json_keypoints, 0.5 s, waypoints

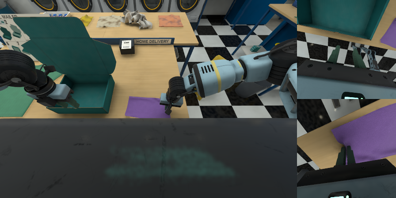R 383 -114 13, 0 3 -100, 14 99 4, 6. L 325 341 170, 0 1 -100, -2 -100 -1, 41. Base. Head 0 60. Camera 131 0 560, 50 0 -87, 0 -100 0
{"right": {"points": [382.4, -118.5, 133.4, 381.1, -127.3, 13.0, 384.8, -101.3, 13.9]}, "left": {"points": [324.9, 340.1, 290.3, 324.0, 310.7, 170.1, 325.2, 371.3, 170.5]}, "base": [0.0, 0.0, 0.000], "head": [-0.001, 1.049]}

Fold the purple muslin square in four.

{"right": {"points": [382.7, -117.2, 136.5, 380.7, -124.8, 16.3, 383.7, -103.9, 16.8]}, "left": {"points": [325.3, 340.1, 290.1, 324.3, 310.8, 169.9, 325.5, 371.3, 170.4]}, "base": [0.0, 0.1, 0.000]}
